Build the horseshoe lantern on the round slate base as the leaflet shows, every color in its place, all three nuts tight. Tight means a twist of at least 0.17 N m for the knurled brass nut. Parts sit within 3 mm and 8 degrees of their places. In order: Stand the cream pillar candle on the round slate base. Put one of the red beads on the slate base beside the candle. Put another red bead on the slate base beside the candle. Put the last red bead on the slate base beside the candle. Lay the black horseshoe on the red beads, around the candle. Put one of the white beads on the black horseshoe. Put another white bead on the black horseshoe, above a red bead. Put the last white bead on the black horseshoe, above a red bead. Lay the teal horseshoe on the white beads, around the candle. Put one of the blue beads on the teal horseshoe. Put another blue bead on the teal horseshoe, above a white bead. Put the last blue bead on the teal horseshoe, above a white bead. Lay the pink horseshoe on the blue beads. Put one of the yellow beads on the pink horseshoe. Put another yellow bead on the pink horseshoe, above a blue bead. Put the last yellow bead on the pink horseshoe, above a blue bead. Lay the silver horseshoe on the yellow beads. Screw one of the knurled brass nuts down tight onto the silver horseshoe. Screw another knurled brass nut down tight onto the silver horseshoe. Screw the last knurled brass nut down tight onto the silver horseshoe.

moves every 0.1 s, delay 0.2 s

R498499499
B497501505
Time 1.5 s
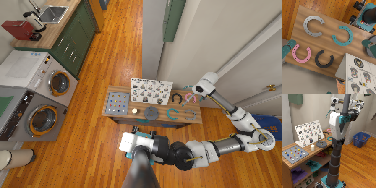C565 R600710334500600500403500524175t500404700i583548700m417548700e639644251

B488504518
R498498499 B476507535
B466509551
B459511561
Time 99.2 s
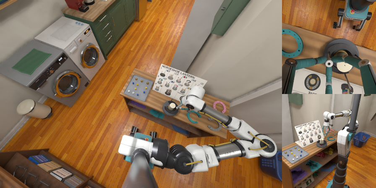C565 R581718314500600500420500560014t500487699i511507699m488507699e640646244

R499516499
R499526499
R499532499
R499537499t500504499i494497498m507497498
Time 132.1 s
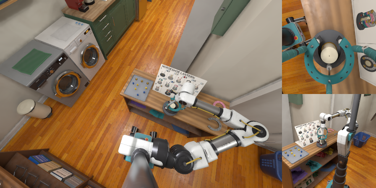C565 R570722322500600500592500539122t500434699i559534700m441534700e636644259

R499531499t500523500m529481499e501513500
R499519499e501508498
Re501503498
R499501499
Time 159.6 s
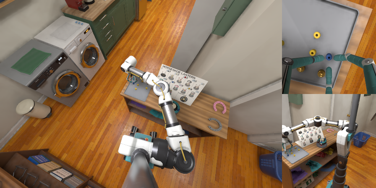C565 R475741393500600499420501560027t500479699i517510699m483510699e529651321

hold
hold
hold
hold
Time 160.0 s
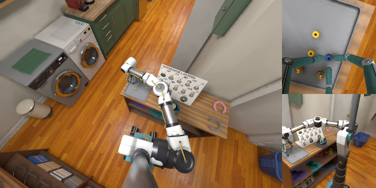C565 R475743394500600500420500560027t500479699i517510699m483510699e529651321

R501499498
R502499498
hold
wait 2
R500508499e495505499
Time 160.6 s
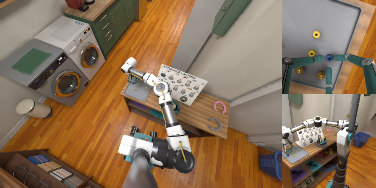C565 R475743394500600500420500560027t500479699i517510699m483510699e530651321

R500518499
R500523499
R499519499
R500511498
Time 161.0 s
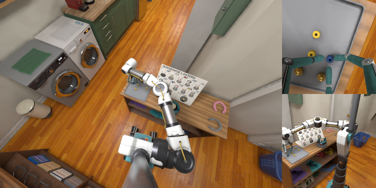C565 R475747394500600500420500560027t500479699i517510699m483510699e529654321

hold
hold
hold
Rt500501500i498499500m502499500
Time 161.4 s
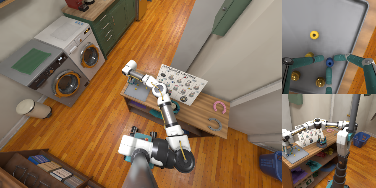C565 R475750394500600500420500560027t500479699i517510699m483510699e528656321

Rt500504500i496498500m504498500
Rm504498500
Rt500504500i496498500m504498500
Rt500504500i497498500m503498500
hold
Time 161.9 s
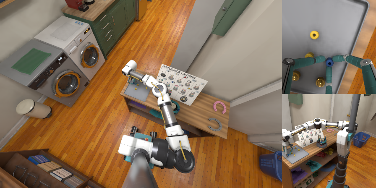C565 R475750394500600500420500560018t500484699i513508699m487508699e529656321

Ri496498498m504498498
Rt500504498i492495497m509495496
R500497499
R500485499t500506498i492496497m509495497
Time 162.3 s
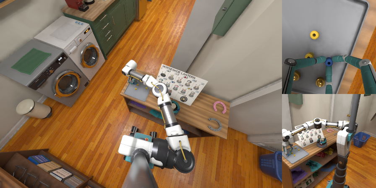C565 R475750394500600500420500560015t500485699i512507699m489506699e529656321

R501469498
R509450493m508496498e520464501
R520439486e536452501
R536442476e557445497
